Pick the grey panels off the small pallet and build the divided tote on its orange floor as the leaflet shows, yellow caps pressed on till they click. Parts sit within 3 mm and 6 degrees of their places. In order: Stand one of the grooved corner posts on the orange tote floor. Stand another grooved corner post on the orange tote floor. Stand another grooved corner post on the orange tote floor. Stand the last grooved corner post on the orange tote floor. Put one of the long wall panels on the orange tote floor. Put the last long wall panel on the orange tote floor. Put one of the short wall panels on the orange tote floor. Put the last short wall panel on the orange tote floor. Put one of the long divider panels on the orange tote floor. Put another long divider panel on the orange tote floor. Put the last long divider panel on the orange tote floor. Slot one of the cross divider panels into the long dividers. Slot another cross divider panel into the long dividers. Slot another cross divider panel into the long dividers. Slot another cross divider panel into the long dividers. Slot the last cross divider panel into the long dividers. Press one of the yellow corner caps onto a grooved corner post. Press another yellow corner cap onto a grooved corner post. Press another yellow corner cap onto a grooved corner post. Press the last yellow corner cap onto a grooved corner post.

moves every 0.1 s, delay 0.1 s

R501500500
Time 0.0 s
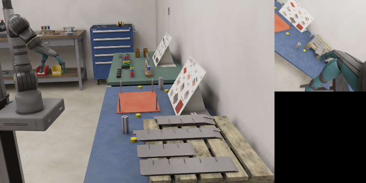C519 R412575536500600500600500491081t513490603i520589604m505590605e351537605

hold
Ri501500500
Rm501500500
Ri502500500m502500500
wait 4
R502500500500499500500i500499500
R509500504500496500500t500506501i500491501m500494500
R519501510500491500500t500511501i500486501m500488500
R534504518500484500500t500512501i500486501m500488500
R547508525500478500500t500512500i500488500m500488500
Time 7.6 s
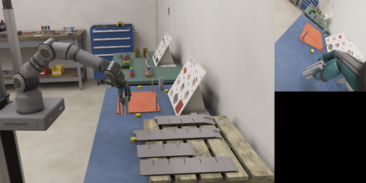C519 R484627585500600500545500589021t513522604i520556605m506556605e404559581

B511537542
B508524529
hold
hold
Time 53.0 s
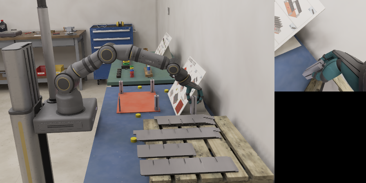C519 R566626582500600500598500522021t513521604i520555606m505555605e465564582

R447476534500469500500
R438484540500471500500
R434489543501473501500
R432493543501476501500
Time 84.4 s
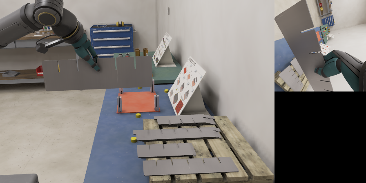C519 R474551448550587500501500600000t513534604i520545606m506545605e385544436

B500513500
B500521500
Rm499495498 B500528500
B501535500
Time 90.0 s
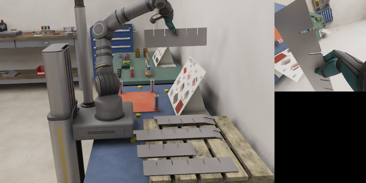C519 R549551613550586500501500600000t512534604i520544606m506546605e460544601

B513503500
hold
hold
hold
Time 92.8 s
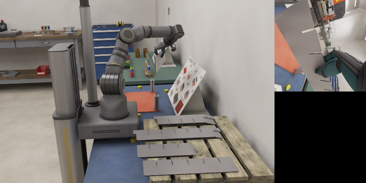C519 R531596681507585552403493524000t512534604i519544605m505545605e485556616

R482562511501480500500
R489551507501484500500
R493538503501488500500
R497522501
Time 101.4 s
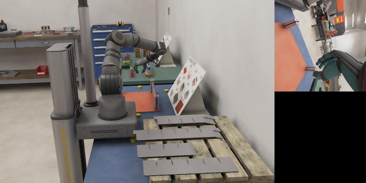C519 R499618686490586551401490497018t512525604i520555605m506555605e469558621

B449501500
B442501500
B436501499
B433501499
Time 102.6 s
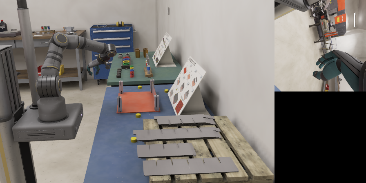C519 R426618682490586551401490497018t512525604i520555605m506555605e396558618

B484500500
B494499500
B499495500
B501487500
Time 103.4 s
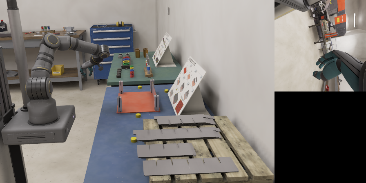C519 R419618672490586551401490497018t512525604i520555605m506555605e389558605

B499450500
B499445500
B499440500
B499435500
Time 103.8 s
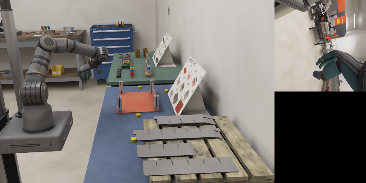C519 R420618654490586551401490497018t512525604i520555605m506555605e390558589

B499431501
B500429501
B500427500
B499426500
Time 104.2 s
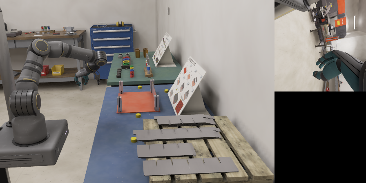C519 R421618625490586551401490497018t512525604i520555605m506555605e391558561

B499426500
B499427501
B499429501
B499431500
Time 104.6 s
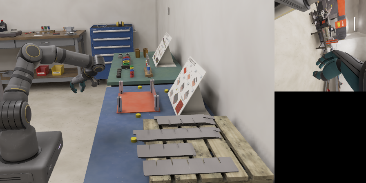C519 R422618594490586551401490497018t512525604i520555605m506555605e392558530

B499434500
B499439500
B500444500
B500450500
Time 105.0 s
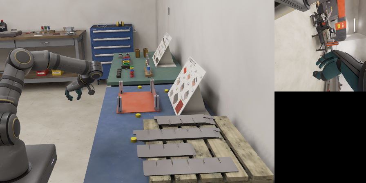C519 R424618566490585551401490497018t512525604i520555605m506555605e393558502

B499456501
B499463501
B500470500
B500478500
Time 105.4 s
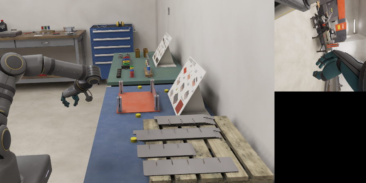C519 R424617546490585551401490497018t512525604i520555605m506555605e394558480

B500486500
B500494500
hold
hold
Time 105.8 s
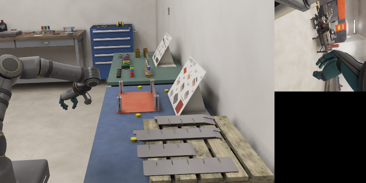C519 R425618541490585551401490497018t512525604i520555605m506555605e395558476

R509499494501501496500
R519499487502502490500
R535499478504504482500
R548500470505506475500
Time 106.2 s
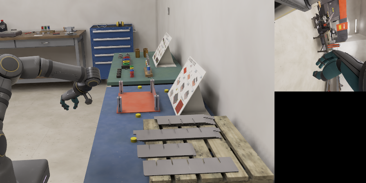C519 R428618539495585552400496498018t512525604i520555605m506555605e394557475

R558501464506507469500
R563501459506508465500
R565502457506509463500e486485482
R566503455506509461500
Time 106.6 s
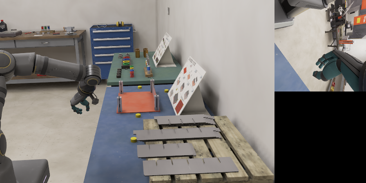C519 R445618530523579556403524505018t512524604i520555605m506555605e391553472

R565504453505510461500
R564506451503510461500
R562507449501512462500
R560508446498513462500
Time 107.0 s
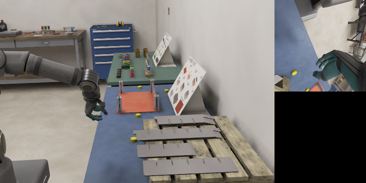C519 R466619516558558557423561517018t512524604i520555605m506555605e387550467

R556510442494515463500
R551512438490517465500
R543515433485520468500e495516519
R535518430482523472500e492527529
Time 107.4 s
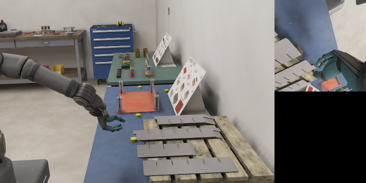C519 R488621495587527542461589523018t512524604i520555605m506555605e386551469

R525519431480524475500
R516518436480524479500
R509515448483520483500
R504511462488515488500
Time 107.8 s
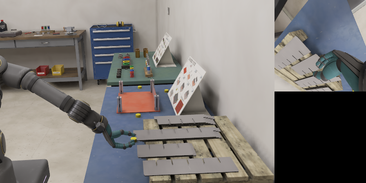C519 R496626476598510518488599511018t512524604i520555605m506555605e383560477

R502507477493509493500
hold
hold
hold
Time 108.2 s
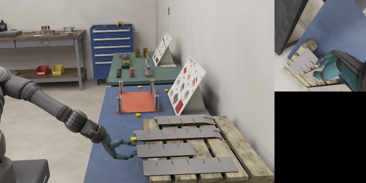C519 R497628466600500504500600500018t512524604i520555605m506555605e381570484

hold
hold
R502508499
R503516499
R504527500
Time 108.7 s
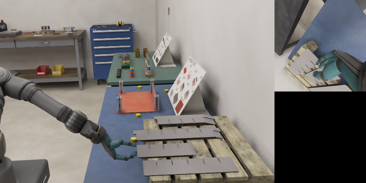C519 R497629465600500504500600500018t512524604i520555605m506555605e381571484

R505532500e509532515
R507533500e513527512
R510529499500500500500e517519509
R513520499e519509505
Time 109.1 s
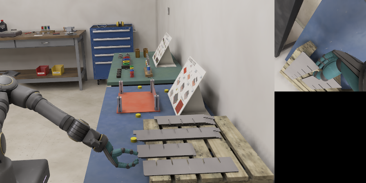C519 R498638466600500504500600500018t512524604i520555605m506555605e383580489

R515512499e520502502
R516505499
R515502499
R511500499
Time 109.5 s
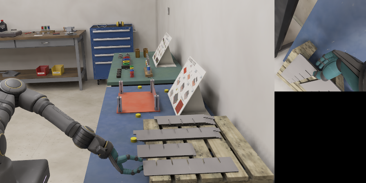C519 R503644466600500504500600500018t512524604i520555605m506555605e389583490

hold
hold
Rt500503500i500497500m500497500
Rt500505500i500495500m500495500
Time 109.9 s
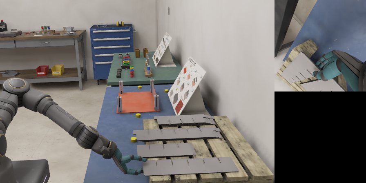C519 R505644466600500504500600500018t512524604i520555605m506555605e392582490

Ri500495500m500495500
Rt500505500i500494500m500495500
Rt500504500i500494500m500495500
Rt500504500i500494500m500495500
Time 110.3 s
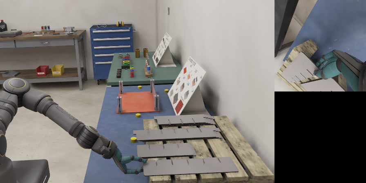C519 R505644466600500504500600500008t512529604i520549606m506550605e392582490

Rt500504500i500494500m500494500
Rt500505500i499498500
Rt500503499i499496499m500498499
Rt501510496i498494497m499496497
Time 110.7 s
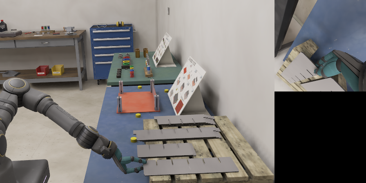C519 R505644466600500504500600500000t512532605i521545606m506545607e392582490

Rt502515493i498491496m499493495
Rt502516493m499492495
Ri497491497m499492496
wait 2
R499499503500497500500i498490496
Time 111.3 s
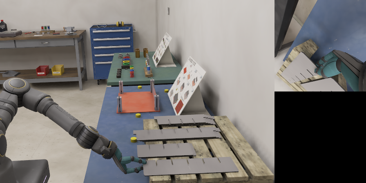C519 R505644466600500504500600500000t513534604i520544606m505544605e392582490

R498499506500494500500e498499500
R497498508502492500500e499496499
R497496507505493500500e502491497
R498491504512496501500
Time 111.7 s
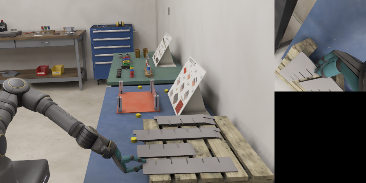C519 R504643468600500510500600501000t513533604i521543606m505544605e392581490

R499486501520500502500
R500483497526503503500
R501481495530505503500
R501481493533506503500e515476487
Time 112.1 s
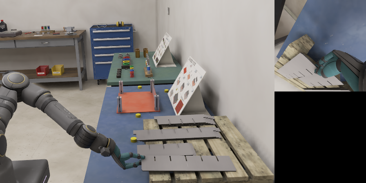C519 R504639469600500510498597522000t512533604i521543605m505544605e395573486

R501480491534505502500
R501481489534504502500
R501483487534502502500
R501484486534501501500
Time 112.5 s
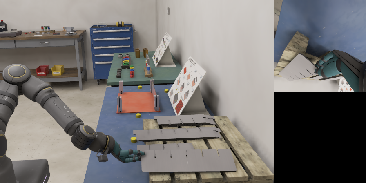C519 R504634466600500504497585553000t512533604i521543605m505544605e399568483

R501486484534500501500
R502487483534500501500
R502490481534500501500
R502491481534499501500
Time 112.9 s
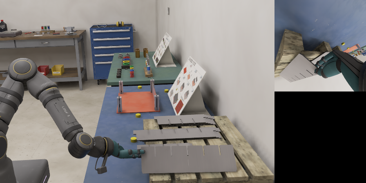C519 R504630462600500503497559581000t512533604i521543605m505544605e409562477

R501493480534499501500
R501495480533499501500
R501497481530500501500
R501498484524500501500
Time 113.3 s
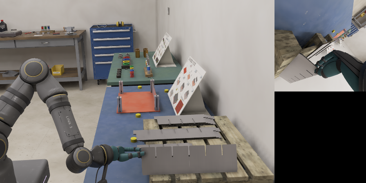C519 R504627456600500504496525597000t512533604i521543605m505544605e422562470

R501499488518500501500
R501500493511500500500
hold
R501500498502500500500
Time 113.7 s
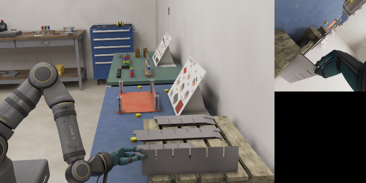C519 R505626452600500504496501600000t512533604i521542605m505544605e430564465

hold
hold
hold
R501501496
R501501493t502512496i498494498m500495497
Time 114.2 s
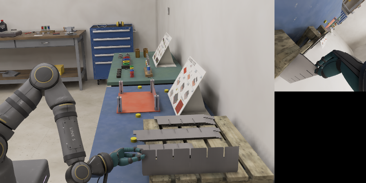C519 R505626451600500504496500600000t512533604i521542605m505544605e430564465

R501501493t501504499i499498499m500498499
Rt500499500i500501500m500501500
Rt500499500i500501500m500502501
Rt500499499i500502499m500503500
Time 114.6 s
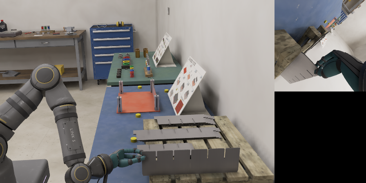C519 R505627450600500504496500600001t511531605i521544606m505545605e431565465

Rt500498500i500502500m500503500
Rt501495500i501509501m500506500
Ri499507500
Rt501498500
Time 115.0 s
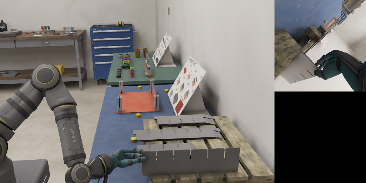C519 R505627450600500504496500600011t512527604i521551606m505550605e431565465

Ri499501499
R500500499500500501500e500497497
R502499499500500505500
R505498499500500510500
